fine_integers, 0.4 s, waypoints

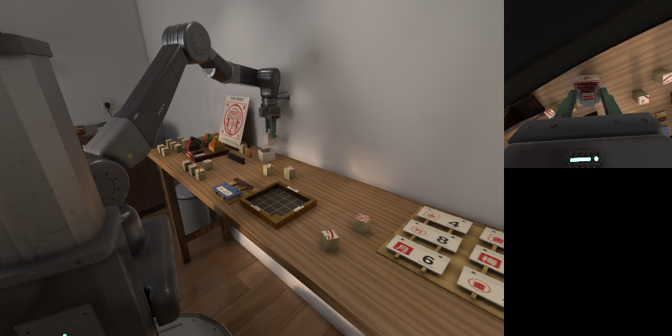R 412 -592 113, 0 0 -100, -100 7 0, 48. Base. Camera -484 -179 396, 86 -31 -41, -36 -93 -6
41227,-59223,11350,-21357,23003,6,4768,0,0,0

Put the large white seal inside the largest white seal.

41285,-57245,9801,-21357,23003,4,3770,15,18,0
